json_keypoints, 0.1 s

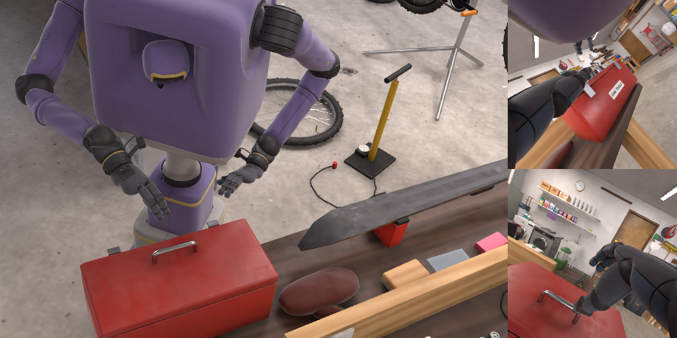R 460 131 1201, 15 58 -80, 59 60 54, 66, tips 17 -1 106, 26 81 106, 7 81 106. L 180 226 1004, 66 -9 -74, -74 9 -67, 26, tips 51 -88 64, 26 -130 85, 7 -130 85. Camera 1260 523 2149, -72 -16 -67, -31 95 10
{"right": {"points": [441.4, 61.4, 1296.8, 434.4, 104.7, 1177.1, 485.0, 156.5, 1224.0], "thumb": [16.9, -0.6, 105.8], "index": [26.3, 81.2, 106.5], "middle": [7.2, 81.2, 106.5]}, "left": {"points": [100.7, 236.6, 1093.0, 163.3, 228.5, 988.3, 197.2, 224.2, 1019.1], "thumb": [51.4, -87.9, 63.6], "index": [26.3, -129.5, 84.6], "middle": [7.2, -129.5, 84.6]}}

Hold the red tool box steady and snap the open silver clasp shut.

{"done": true}
